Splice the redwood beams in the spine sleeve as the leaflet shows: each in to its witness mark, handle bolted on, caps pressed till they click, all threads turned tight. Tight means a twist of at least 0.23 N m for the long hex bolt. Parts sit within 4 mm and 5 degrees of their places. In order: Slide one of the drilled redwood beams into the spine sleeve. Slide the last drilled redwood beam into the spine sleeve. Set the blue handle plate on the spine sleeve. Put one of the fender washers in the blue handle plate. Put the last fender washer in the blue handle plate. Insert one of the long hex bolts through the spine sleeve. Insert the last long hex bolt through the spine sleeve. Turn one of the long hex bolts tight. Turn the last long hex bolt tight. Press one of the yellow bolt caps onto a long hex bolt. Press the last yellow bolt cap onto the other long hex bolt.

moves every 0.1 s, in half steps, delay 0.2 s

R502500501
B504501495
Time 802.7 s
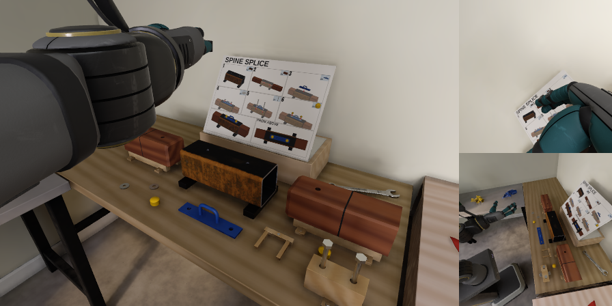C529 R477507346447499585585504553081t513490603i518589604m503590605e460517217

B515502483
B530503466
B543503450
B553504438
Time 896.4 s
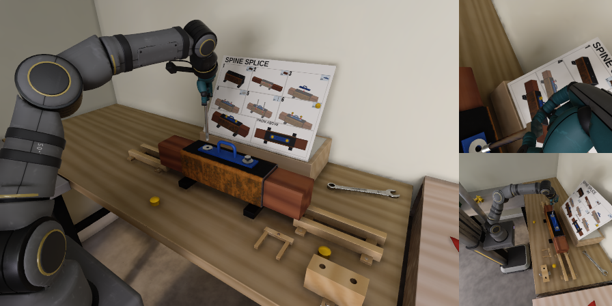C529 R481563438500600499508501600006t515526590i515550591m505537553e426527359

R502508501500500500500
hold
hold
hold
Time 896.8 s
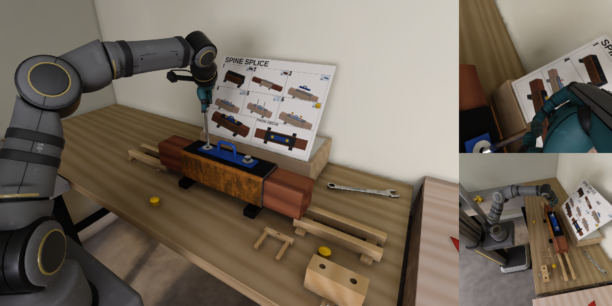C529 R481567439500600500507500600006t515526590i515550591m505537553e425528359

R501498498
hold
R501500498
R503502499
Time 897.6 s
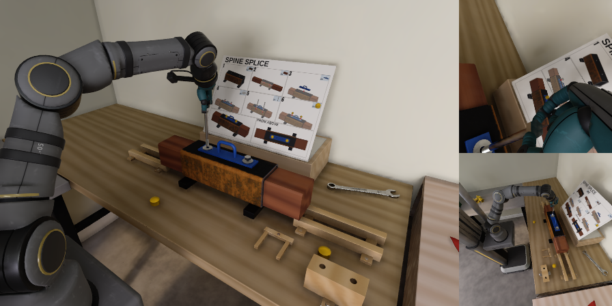C529 R481568439500600500507500600006t515526590i515550591m505537553e425528359

R502504501
R503506499
hold
R503504497
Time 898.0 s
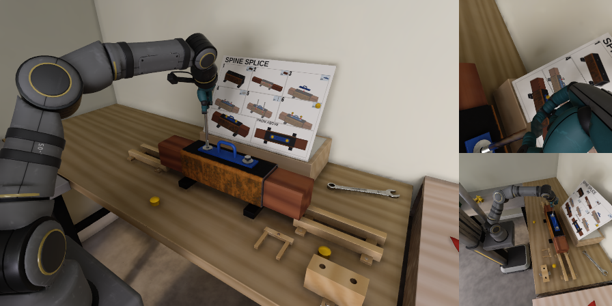C529 R481568439500600500507500600006t515526590i515550591m505537553e425528360

R503504499
R503504499
R503506499
R500506500
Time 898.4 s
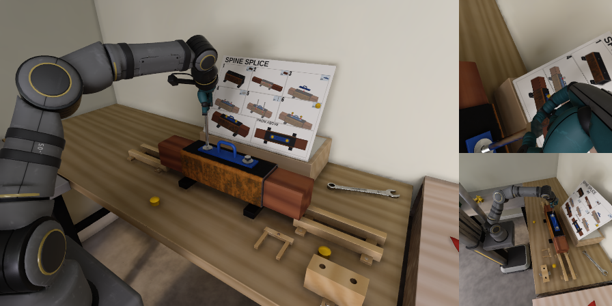C529 R481569439500600500507500600006t515526590i515550591m505537553e425528360

R500508500
R500508500
R501510498
R503512499
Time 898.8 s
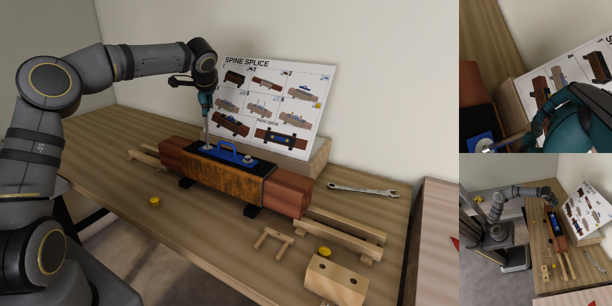C529 R481571439500600500507500600006t515526590i515550591m505537553e424528360

R503514499
R503514499
hold
hold
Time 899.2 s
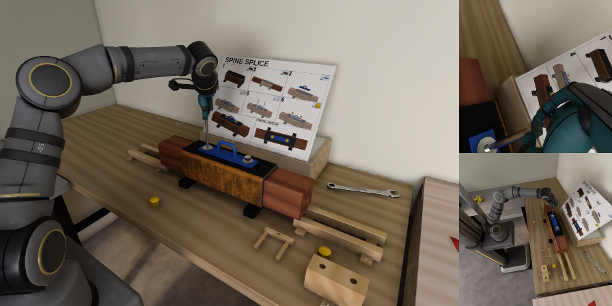C529 R481573439500600500507500600006t515526590i515550591m505537553e424528360

hold
Rt501506498i502492496
hold
hold
R500514500502496501500
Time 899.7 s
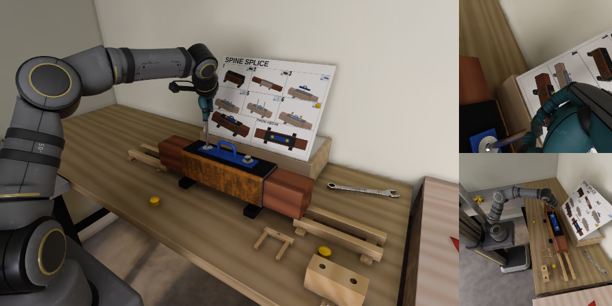C529 R481574439500600500507500600006t515526590i515550591m505537553e424528360

R499534497502492501500
R499554497503478499500
R499566497503462499500
R498572499502450501500
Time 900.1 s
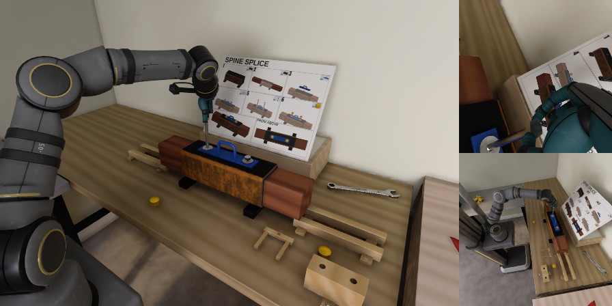C529 R481576439500600500505500600006t515525590i516550591m505537553e424528360

R500572500502442501500
R500564500502444501500
R500552500502452501500
R501540498500466500500
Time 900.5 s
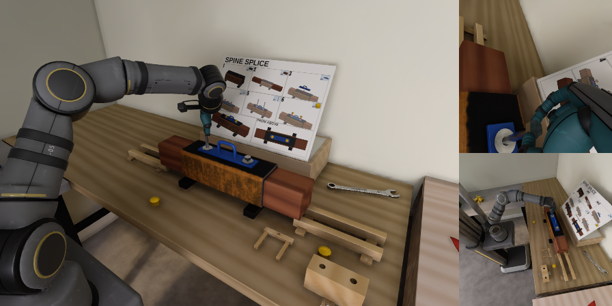C529 R480587439500600501482499598006t515525590i516550591m505537553e429531363

R501530498
R501522498
R500518500
R503514499500510500500
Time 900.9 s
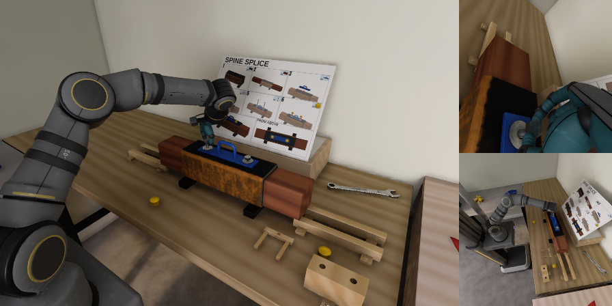C529 R480595439500600501460499592006t515525590i516550591m505537553e434536366

R503512499497526501500
R503508499496564500500
R503506499496604500500
R503506499497634501500
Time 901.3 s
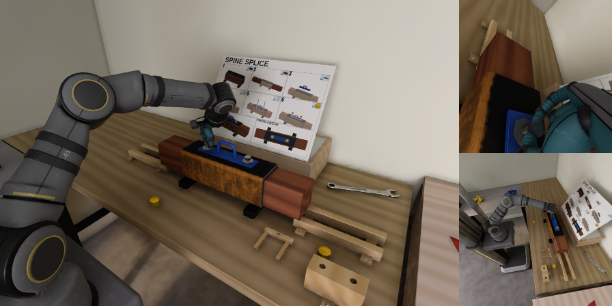C529 R480596439500600502464499593006t515525590i516549590m505537553e434536366

R502510494498650499500
R501508496501622498500
R502504501503576497500
R502494501t502506498i500496499
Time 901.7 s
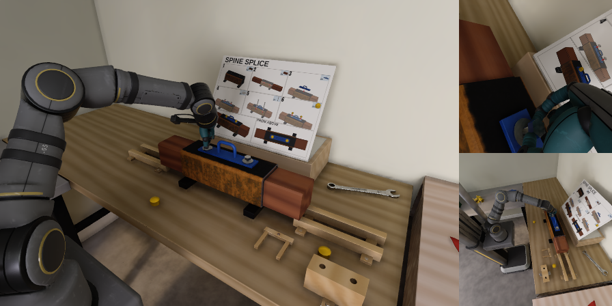C529 R481597438499600499525502597005t515525590i517549590m505537553e420531364

R503496499503512499500t502507498i500495499
hold
Ri501494498
Rt501508497i501493497
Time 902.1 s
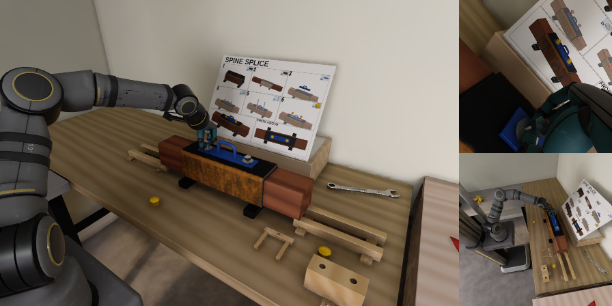C529 R481597438500600500555500583001t516528590i516546590m505537553e411534365

hold
Rt500507497
Rt500503499i500497499
Rt500499500i501500500
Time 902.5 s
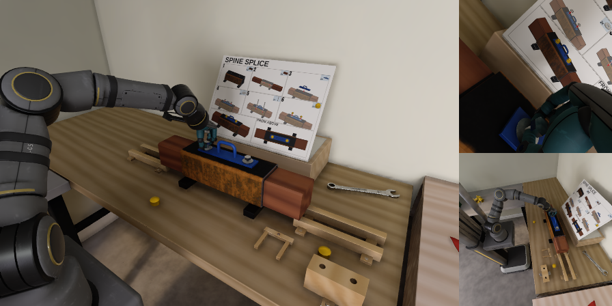C529 R481598438500600500556500583001t516528591i516546591m505537553e411534365

Ri500501500
Rt500498500i500502500
Rt500498499i500503499
Rt500495501i500504500
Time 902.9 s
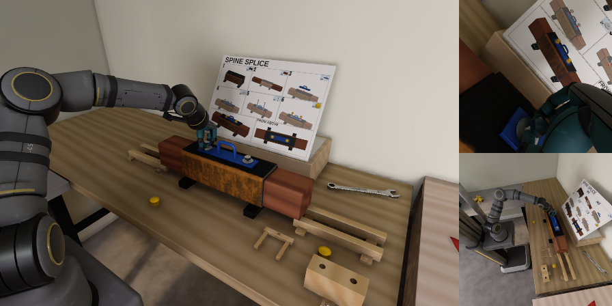C529 R481598438500600500556500583003t516527591i516547591m505537553e411534365

Rt499491500i499511500m500499504
Rt498493501i498512500m500500505
Rt498496500m500500505
Rt499501499i499502500m500500505
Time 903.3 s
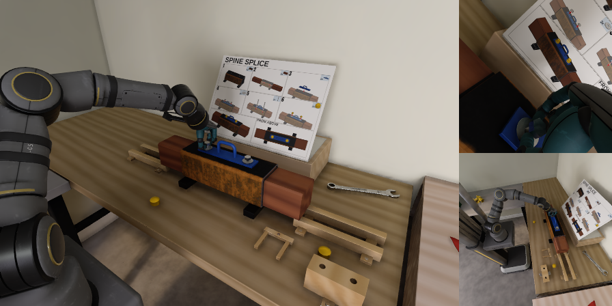C529 R481598438500600500556500583010t516522592i516552591m505537554e411534365

Rm500500504
Rm500500504
Rm500500502
hold
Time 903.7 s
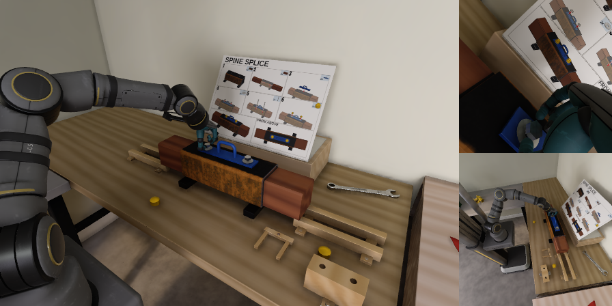C529 R481597438500600500556500583016t514519591i514560591m505537560e411534365

R503490499
R503478499
R502464501
R500456500
R500440500
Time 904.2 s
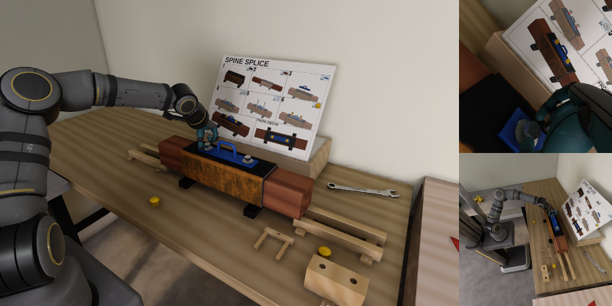C529 R481596438500600500556500583015t514520590i514559591m505537562e411533365

R503422499
R503406499
R503402499
R503422497
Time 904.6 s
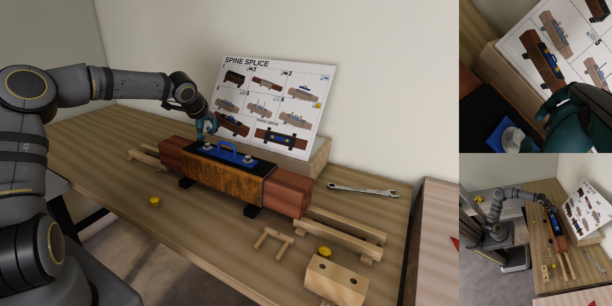C529 R481588438500600500556500583015t514520590i514559591m505537562e410532363

hold
hold
hold
R500498500
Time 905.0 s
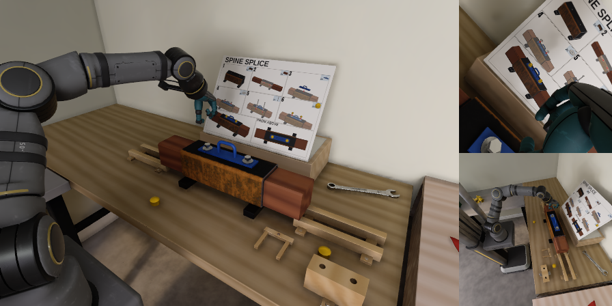C529 R481575438500600500556500583015t514520590i514559591m505537562e411531362

hold
hold
R500500500501498498500
R497502503501494498500
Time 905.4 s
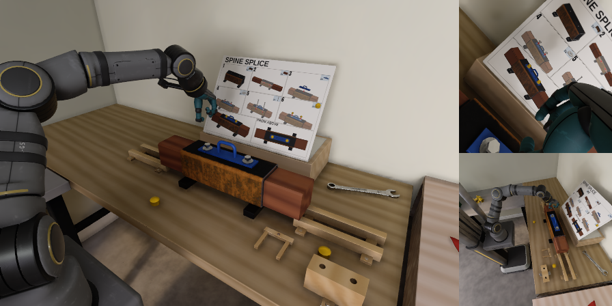C529 R481574438500600500556500583015t514520590i514559591m505537562e411530362

R490504509501486496500
R486508516500478494500
R480510520502468490500
R474512524502460488500e500496494
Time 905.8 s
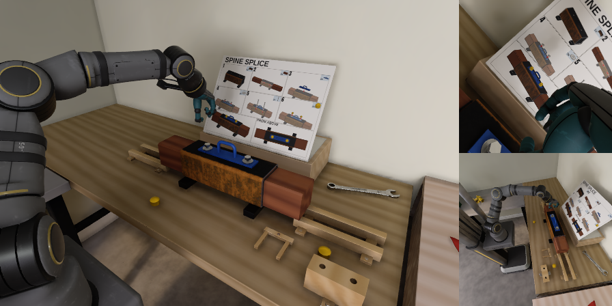C529 R480574439501600501552499585015t514520590i514559591m505537562e411530361

R466514528506454485500e498494493
R460516534507448481500e496496494
R456516537509444476500e496494492
R451516539510440472500e496494492
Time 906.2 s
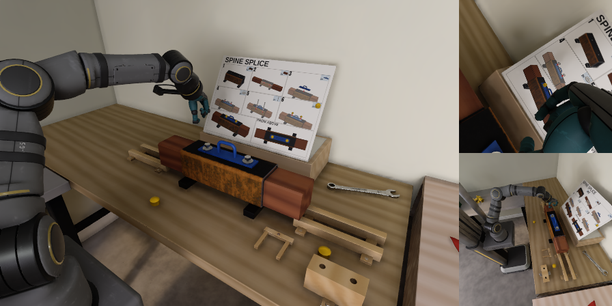C529 R475576443508600503532495595015t514520590i514559591m505537562e411529361

R448514543513438466500e497492490
R445514544515436461500e495492490
R443514543517436455500e495492490
R442514542518438451500e496492488
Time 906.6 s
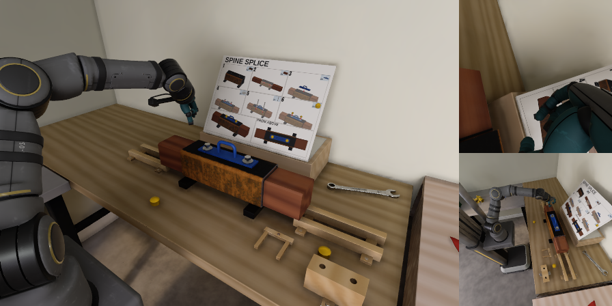C529 R468579450521597513498487599015t514520590i514559591m505537562e410529359

R442510542520442448500e496490488
R450500543525456450500e497488484
R477482538535490464500e501484481
R525466520542540496500e505482476
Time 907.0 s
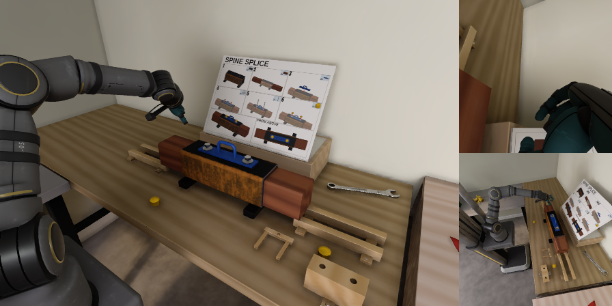C529 R459581458538586533461483591015t514520590i514559591m505537562e410527357

R574462491544586536500e510478474
R605472460541612562500e514480473
R616490434532616569500
R614504423516604559500e520488486
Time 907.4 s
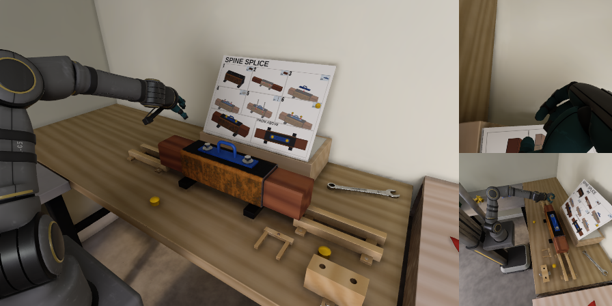C529 R463576461548577542481463591015t514520590i514559591m505537562e410524354

R607510420499584542500e524494494
R592514425483562530500e525498501
R571516435471540526500e528500506
R548516445468522529500e527502508
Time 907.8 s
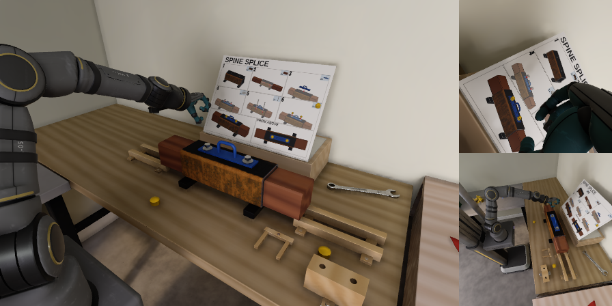C529 R481576449541588524543458580015t514520590i514559591m505537562e413522351

R525516456469506531500e528502506
R506514468475494533500e526502505
R493508478481486534500e525502503
R485502488487480534500e523502502
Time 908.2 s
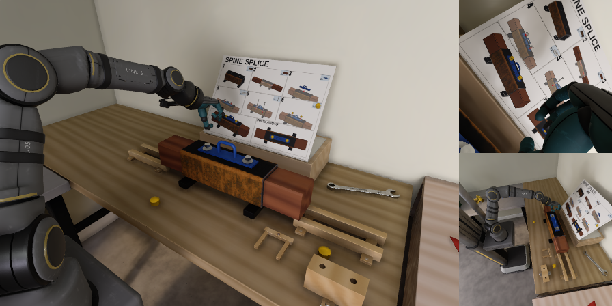C529 R488579439528596503558480579015t514520590i514559591m505537562e418522352

R480496497491476531500e521502501
R478492501497476526500e519502501
R479490505501476522500e515500501
R481488506502480518500e513500500
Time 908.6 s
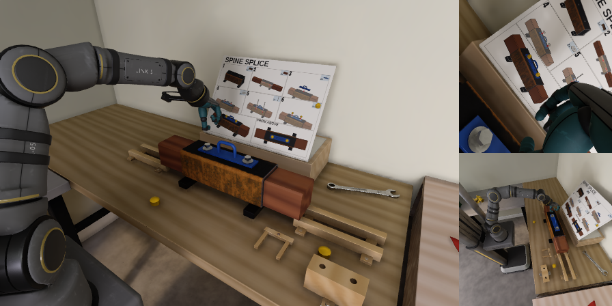C529 R484580437509600498550497586015t514520590i514559591m505537562e422523353

R485488505503484514500e509500499
R490492503503488510500
hold
hold
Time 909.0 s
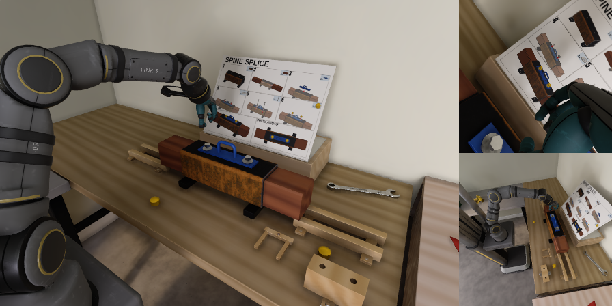C529 R481578438501600499542500591015t514520590i514559591m505537562e424523353

R500498500500500500500
hold
hold
R503500499
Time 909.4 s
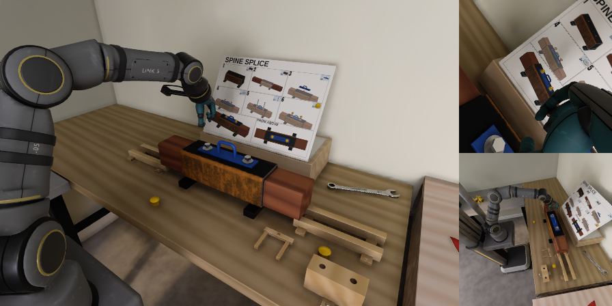C529 R481578438500600500541500591015t514520590i514559591m505537562e424523352

hold
hold
R503500499
hold
R503500499
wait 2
R501506498500486500500
R500516500500470500500t500502499i500497499m500500499
R500526500500450500500t500501500i500499500m500500501
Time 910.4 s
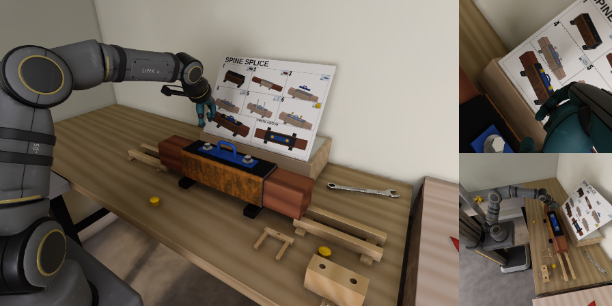C529 R481578438500600500541500591015t514520590i514559591m505537562e424523352

R502534501500436500500t500502500i500498500m500499500
R502538501502426501500t500500501i500500501m500500501
R502542501501422503500
R500542500501422503500
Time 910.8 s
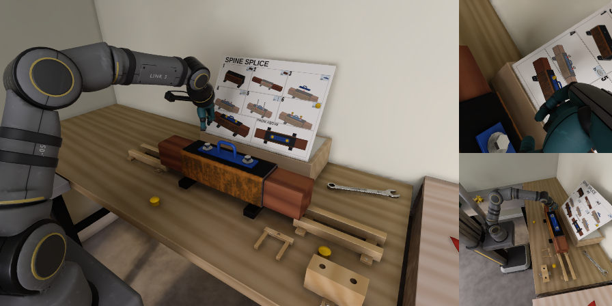C529 R481581438500600499520500598013t514521590i514557591m505537562e429523353

R500540500502426501500
R500538500502442501500
R500536500502458501500
R500534500500476500500
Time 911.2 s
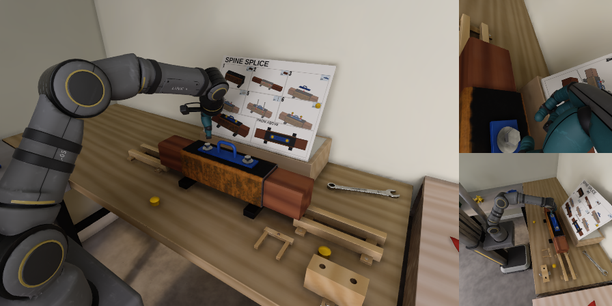C529 R481588439500600500477500597013t514521591i514557592m505537563e438528356

R500532500
R501530498
R501526498
R501518498
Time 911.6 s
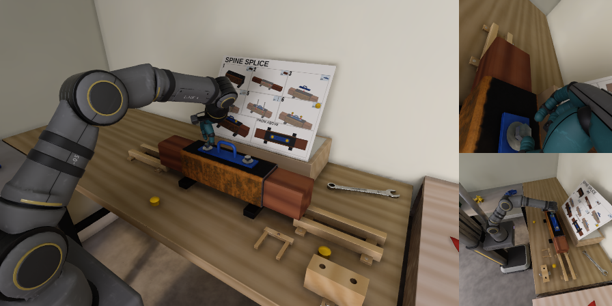C529 R481594439500600500460500591013t514521591i514557592m505537563e443532359

hold
hold
hold
hold
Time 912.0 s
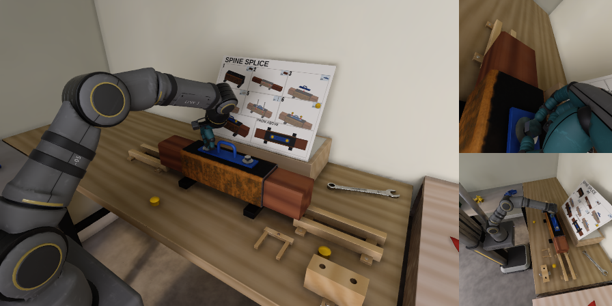C529 R481597438500600500459500591013t514521591i514557592m505537563e443533359

hold
hold
R499498502
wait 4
R501498498500502500500t500505500i500495500
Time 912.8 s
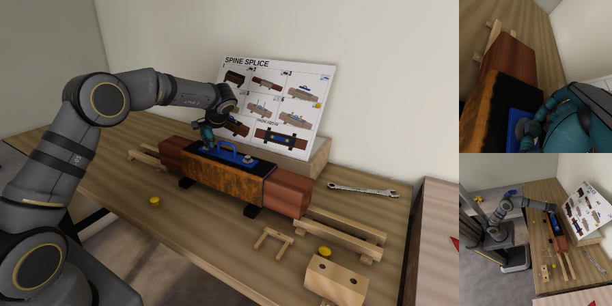C529 R480597439500600500459500591013t514521591i514557592m505537563e443533359

R501498498500504500500
R501498498500508500500e489496502
R501500498499512502500t500500499i500499499m500500499
R500500500499524502500t500502498i500498498m500500498
R500498500500538500500t501505497i501495497m500500497
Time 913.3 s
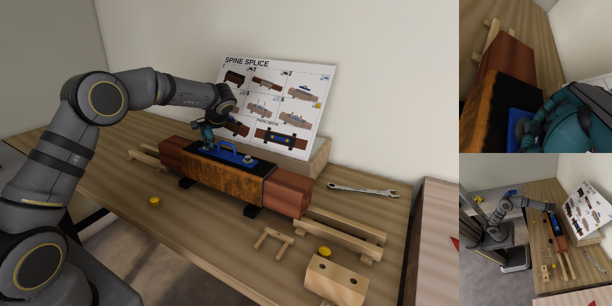C529 R480597439500600500462500592008t514524591i515553592m505537563e442533359

R503496499500564500500t501506497i501495497m500500497
R502494501500596500500t501508497i501494498m500500497
R503492499498622499500m500500497
R500492500498636499500e388484503
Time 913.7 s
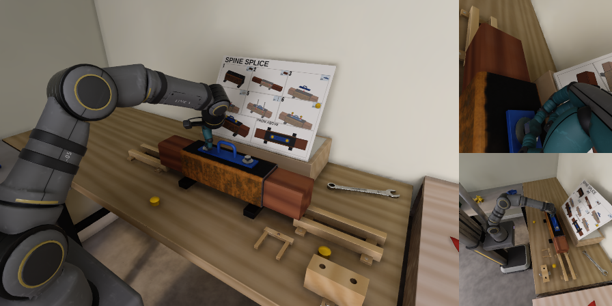C529 R481597438499600500485500599006t514525590i515551590m505537560e438530358

R500492500501640498500m500500497e369514530
R498494499501642496500
R498494499502642494500t502506497m500500498
R496496499502642494500t502505498i501496499m500500498
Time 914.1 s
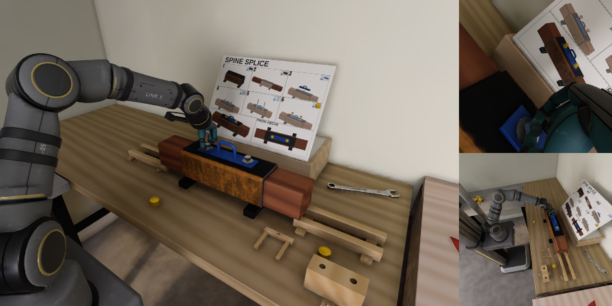C529 R481598438498600498555503584006t514526590i515550590m506537556e423526358

R496498499500640494500i501497499m500500498
R498498499500642494500i500497499m500501498
R500500500498624495500t501504498i500497499
R500500500500584496500i500498499
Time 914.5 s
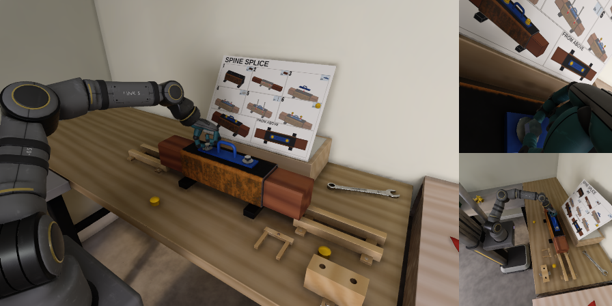C529 R480597437498600500598502522006t514525590i516551591m506537554e405541369

Rt501503499
Ri500498499m500500501
hold
Rt502503499
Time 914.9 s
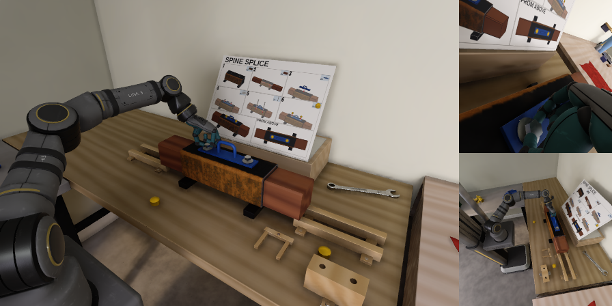C529 R480597437500600501597500477007t513526590i515551591m506538553e408553377

R503500499497498501500
R503500499497486501500t500501500i500499500
R503500499500468500500t500499500i500501500
R502498501500430500500e462454469
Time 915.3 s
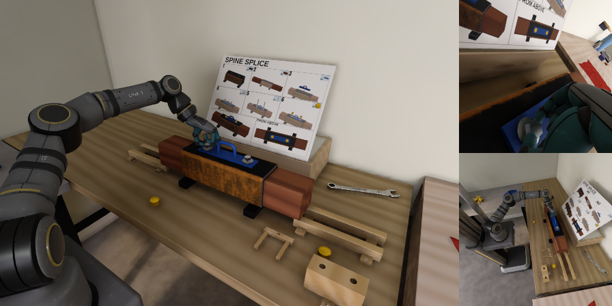C529 R480597437500600500597500477007t514525590i515551591m505538554e408554377

R501498503500396500500t500498500i500502500
R501494503500374500500t500497500i500503500
R503492503500370500500t499496500i499504500
R504494501500368500500
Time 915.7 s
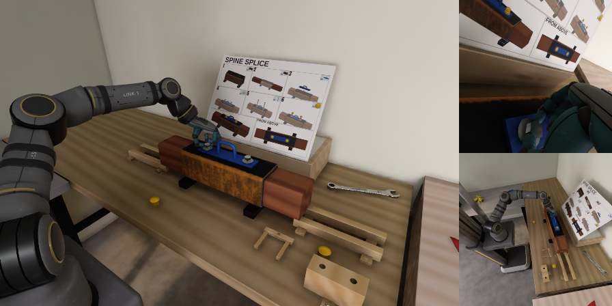C529 R480597438499600500599501516010t514524591i515553591m505538554e404548373

R504494501502362501500t500499500m500499502
R504494501503356499500i500501500m500499505e640434435
R503492503504350500500t501501500m500500505
R503494503507348498500m500500505
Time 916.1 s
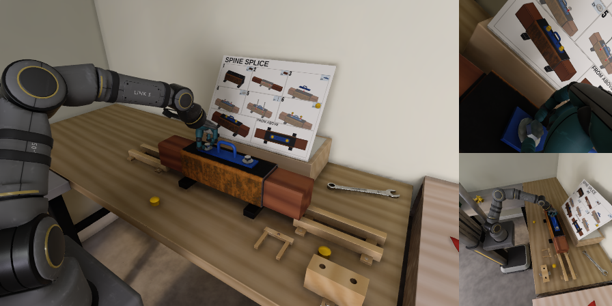C529 R480598438498600498562503578014t513520590i514557591m505537555e415530362

R500498504506348500500m500500504
R501500503506372502500
R503500499505416504500
hold
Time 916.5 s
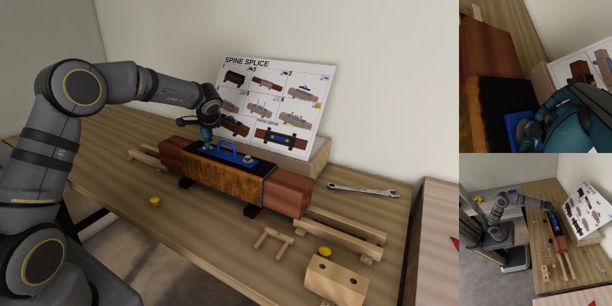C529 R480597439501600498485502599014t514521591i514557591m505537561e435528357

R501500496501486503500
hold
hold
Rt500503500i500497500m500500501
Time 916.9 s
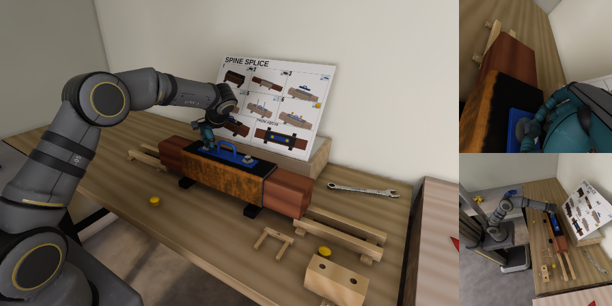C529 R480597439500600500459500591013t514521590i514557591m505537562e443533359

R502500501500502500500t501505500i501495500
R502500501500506500500
R503500499500512500500i500497500
R501500498500518500500t500500499i500499499
R501500498498532499500t500502498i500497498m500500498
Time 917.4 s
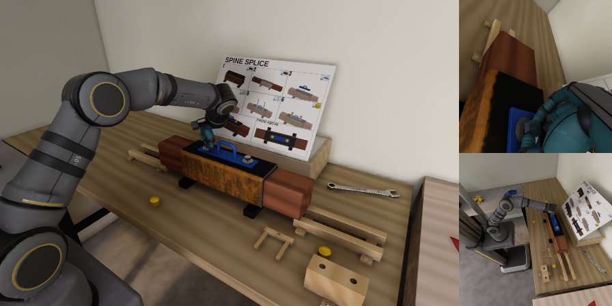C529 R481597439500600500461500592008t515524591i515553591m505537563e443533359

R500498500498548499500t500505497i501495497m500500497e461476490
R502494501498580499500
R503494499500610500500t501507498i501494498m500500497
R503492499500630500500m500500497
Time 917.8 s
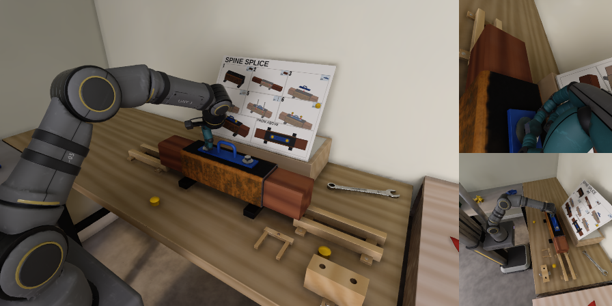C529 R481598438500600499479501598006t514525590i515551590m506537560e440530358

R501492498501640498500t502508497e379498517
R500494500501642498500i501494498m500500497e362532545
R498494499501642496500t502507497
R496496499502644494500i501495499m500500497
